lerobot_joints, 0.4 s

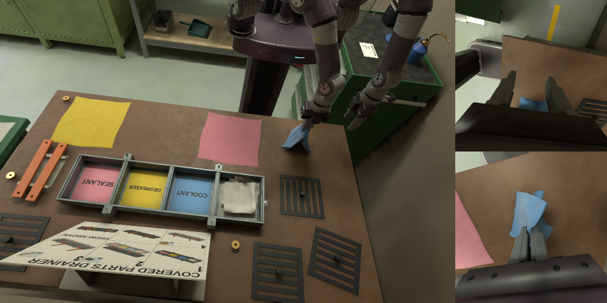R joints -40 45 22 73 0 40 42, 426 117 104, 0 0 -100, 4 100 0, 8. L joints 18 23 29 107 0 22 -108, 384 296 125, 0 0 -100, 100 0 0, 54. Torso joints 807. Base. Camera 1027 -207 812, -53 2 -85, -9 99 8
{"right_j1.pos": -39.9, "right_j2.pos": 45.2, "right_j3.pos": 21.8, "right_j4.pos": 72.8, "right_j5.pos": 0.0, "right_j6.pos": 39.7, "right_j7.pos": 42.1, "right_grip.pos": 9, "left_j1.pos": 18.3, "left_j2.pos": 22.7, "left_j3.pos": 29.0, "left_j4.pos": 106.7, "left_j5.pos": -0.1, "left_j6.pos": 21.6, "left_j7.pos": -108.2, "left_grip.pos": 58, "t1.pos": 807.1, "forward.pos": 0.0, "left.pos": 0.0, "turn_left.pos": 0.0}

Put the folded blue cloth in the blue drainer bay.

{"right_j1.pos": -40.0, "right_j2.pos": 42.8, "right_j3.pos": 21.1, "right_j4.pos": 73.8, "right_j5.pos": 0.0, "right_j6.pos": 41.9, "right_j7.pos": 42.1, "right_grip.pos": 9, "left_j1.pos": 18.3, "left_j2.pos": 22.7, "left_j3.pos": 29.0, "left_j4.pos": 106.7, "left_j5.pos": -0.1, "left_j6.pos": 21.6, "left_j7.pos": -108.2, "left_grip.pos": 58, "t1.pos": 807.1, "forward.pos": -0.2, "left.pos": 0.0, "turn_left.pos": 0.0}
